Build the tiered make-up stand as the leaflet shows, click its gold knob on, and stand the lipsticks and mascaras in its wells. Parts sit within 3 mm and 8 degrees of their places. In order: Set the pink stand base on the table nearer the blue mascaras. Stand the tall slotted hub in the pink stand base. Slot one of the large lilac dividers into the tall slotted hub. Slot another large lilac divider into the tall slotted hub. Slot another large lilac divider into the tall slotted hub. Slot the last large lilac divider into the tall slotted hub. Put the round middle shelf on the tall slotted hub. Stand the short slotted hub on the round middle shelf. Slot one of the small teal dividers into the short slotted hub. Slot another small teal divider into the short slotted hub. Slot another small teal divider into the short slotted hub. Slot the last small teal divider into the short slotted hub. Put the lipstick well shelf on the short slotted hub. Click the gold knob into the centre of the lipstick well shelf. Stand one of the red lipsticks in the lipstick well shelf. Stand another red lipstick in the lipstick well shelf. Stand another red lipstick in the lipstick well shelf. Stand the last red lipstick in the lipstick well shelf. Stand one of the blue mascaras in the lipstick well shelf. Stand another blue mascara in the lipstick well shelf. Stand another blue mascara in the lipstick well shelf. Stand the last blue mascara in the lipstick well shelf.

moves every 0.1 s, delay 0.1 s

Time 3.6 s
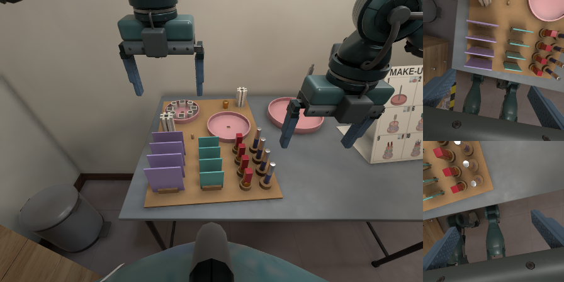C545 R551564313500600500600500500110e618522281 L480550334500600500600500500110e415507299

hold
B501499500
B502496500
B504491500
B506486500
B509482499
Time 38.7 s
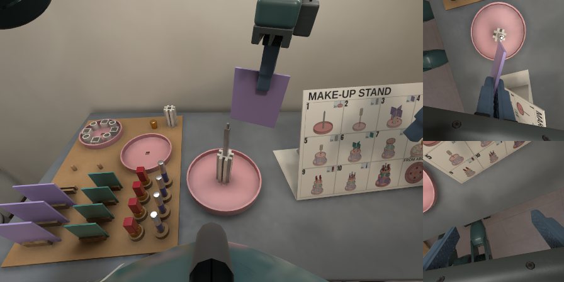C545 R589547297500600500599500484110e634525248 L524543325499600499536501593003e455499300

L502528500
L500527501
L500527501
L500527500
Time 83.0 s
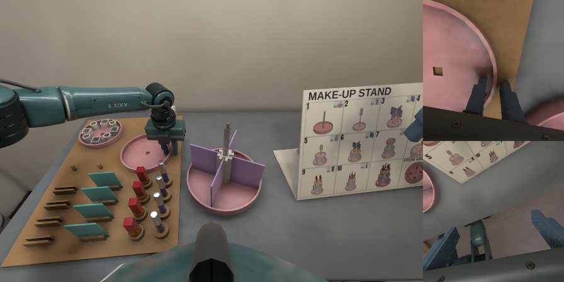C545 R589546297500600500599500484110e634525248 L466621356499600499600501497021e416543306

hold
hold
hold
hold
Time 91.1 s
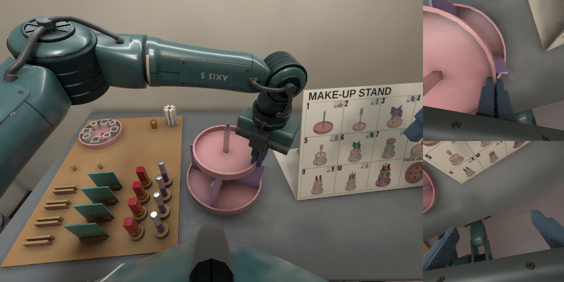C545 R589546297500600500599500484110e634525248 L528590321499600500584501446002e455524310

hold
hold
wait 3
L500500500500500499519
hold
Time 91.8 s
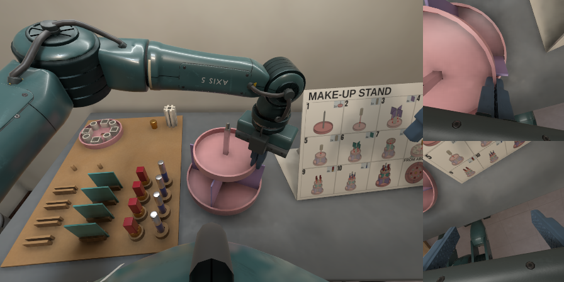C545 R589546297500600500599500484110e634525248 L528592321498600500584502446002e455525310

L500500500500500500500
hold
hold
hold
L500495500
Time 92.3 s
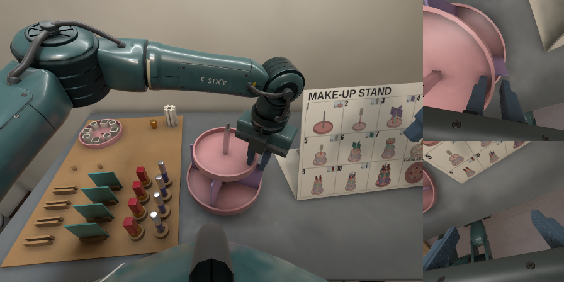C545 R589546297500600500599500484110e634525248 L528592321499600500584501446021e455525310

L500484500
L499477503500497500500
L498476508499492501500
L498482513498487501500
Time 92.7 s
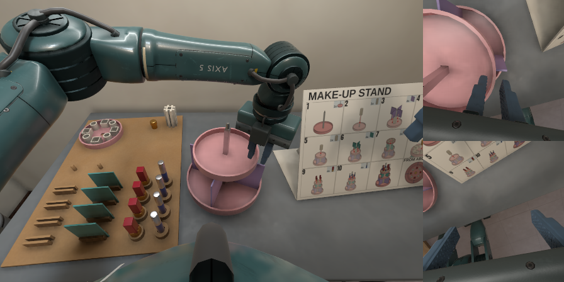C545 R589546297500600500599500484110e634525248 L528586321499600500585501447021e454523309

L498492516498484501500
L498499518498482501500
L498502518497481501500
L498502518497481500500
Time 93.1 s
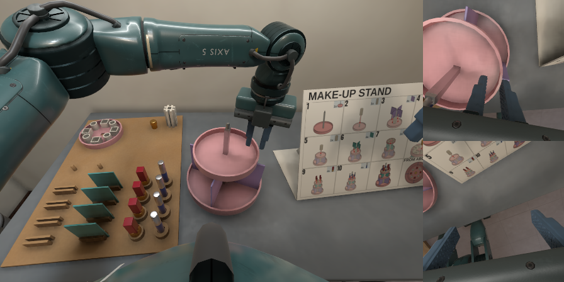C545 R589546297500600500599500484110e634525248 L527581329498600497596501471021e456521309

L498502518497481500500
L498501519498481500500
L498501518498481500500
L498501519498481500500
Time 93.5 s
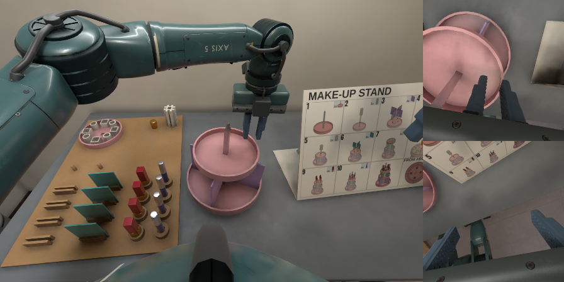C545 R589546297500600500599500484110e634525248 L526582337499600492600501499021e458523309

L498501519497482500500
L498501518497482499500
L497501517498481499500
L496501517498481499500
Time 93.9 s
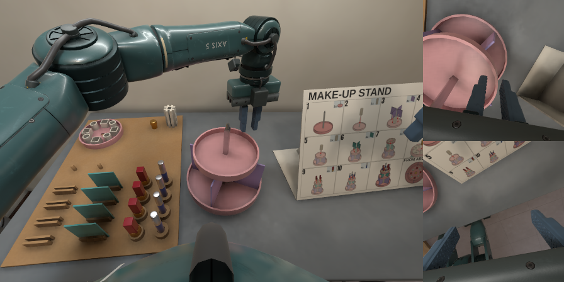C545 R589546297500600500599500484110e634525248 L525582344503599488597501526021e461526309

L496501517498481499500
L495501517498481499500
L494501516498481499500
L493501515498482498503
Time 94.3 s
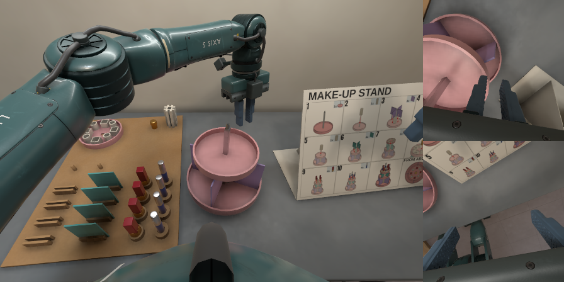C545 R589546297500600500599500484110e634525248 L523583352508599486585501552021e463528309

L492501514498482498500
L490501514498481498500
L490501514498481498500
L489501514499482498500
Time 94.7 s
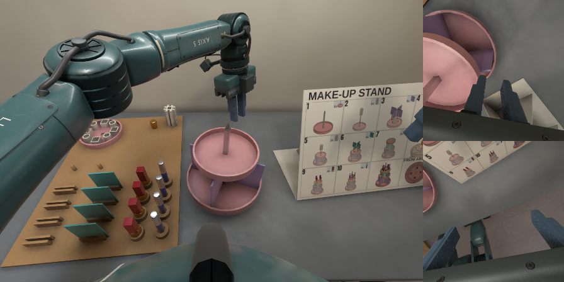C545 R589546297500600500599500484110e634525248 L519583357514598486568501574024e461530309

L488501513499482498500
L487501512499481498504
L486501511499481497500
L485501511499481497503
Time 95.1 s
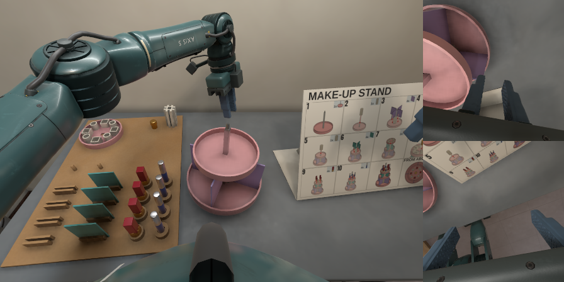C545 R589546297500600500599500484110e634525248 L514584363521597489545500589028e456530310

L485501511499481497500e480497502
L485501511499482498500e482496500
L484501511499482498500
L484501511500481497504
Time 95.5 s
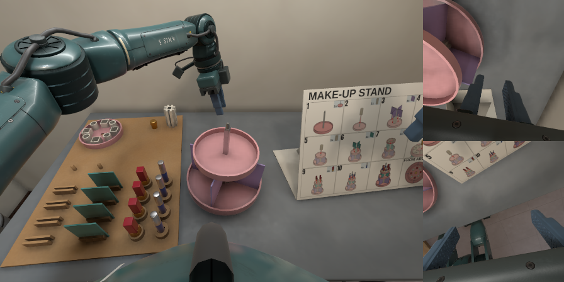C545 R589546297500600500599500484110e634525248 L508584367526596494522500597030e448529311

L484501511500481497500
L484501512500481497500
L484501512500481498500
L483501512500481498504
